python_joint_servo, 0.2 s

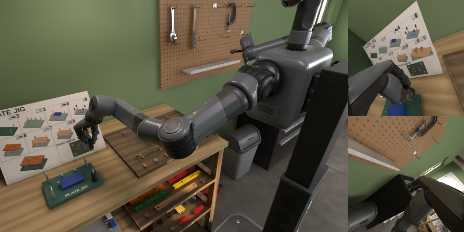R joints 47 105 -59 133 44 -98 105, 474 -470 306, -5 -36 -93, 49 -82 29, 96, tips 17 -13 122, 29 106 123, 6 107 125, -18 107 121. L joints 6 69 -11 89 47 -55 38, 569 577 141, 0 0 -100, -90 -43 0, 11, tips 17 -33 123, 25 -58 124, 6 -61 125, -14 -43 56. Torso joints 790. Base. Camera -226 828 687, 64 -59 -49, -67 -74 1
right.servo_j([0.823, 1.828, -1.036, 2.328, 0.770, -1.705, 1.833])
right.gripper.move(0.096)
right.move_thumb(0.017, -0.013, 0.122)
right.move_index(0.029, 0.106, 0.123)
right.move_middle(0.006, 0.107, 0.125)
right.move_ring(-0.018, 0.107, 0.121)
left.servo_j([0.108, 1.203, -0.186, 1.555, 0.819, -0.957, 0.669])
left.gripper.move(0.011)
left.move_thumb(0.017, -0.033, 0.123)
left.move_index(0.025, -0.058, 0.124)
left.move_middle(0.006, -0.061, 0.125)
left.move_ring(-0.014, -0.043, 0.056)
torso.move(0.790)
base.move(0.000, 0.000, 0.000)

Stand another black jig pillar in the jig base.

right.servo_j([0.825, 1.830, -1.035, 2.328, 0.772, -1.705, 1.831])
right.move_index(0.029, 0.106, 0.124)
left.servo_j([0.106, 1.221, -0.171, 1.499, 0.850, -0.943, 0.652])
left.gripper.move(0.000)
left.move_thumb(0.018, -0.046, 0.119)
left.move_index(0.025, -0.053, 0.122)
left.move_middle(0.006, -0.053, 0.122)
left.move_ring(-0.013, -0.042, 0.057)
torso.move(0.788)
